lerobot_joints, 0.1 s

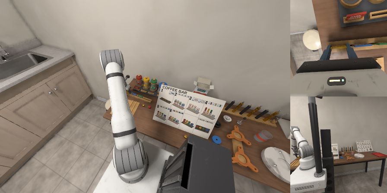R joints 51 50 94 -33 24 70, 421 -527 36, -1 -34 -94, -100 4 0, 49. Torso joints 476. Base. Head -66 47. Camera -44 77 757, 28 -62 -73, -91 -41 0
{"j1.pos": 51.2, "j2.pos": 50.1, "j3.pos": 94.0, "j4.pos": -32.7, "j5.pos": 24.0, "j6.pos": 69.9, "grip.pos": 44, "t1.pos": 476.1, "forward.pos": 0.0, "left.pos": 0.0, "turn_left.pos": 0.0, "pan.pos": -65.8, "tilt.pos": 47.0}

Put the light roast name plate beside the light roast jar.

{"j1.pos": 51.4, "j2.pos": 48.6, "j3.pos": 94.5, "j4.pos": -31.5, "j5.pos": 24.8, "j6.pos": 68.4, "grip.pos": 35, "t1.pos": 476.3, "forward.pos": 0.0, "left.pos": 0.0, "turn_left.pos": 0.0, "pan.pos": -65.7, "tilt.pos": 47.0}
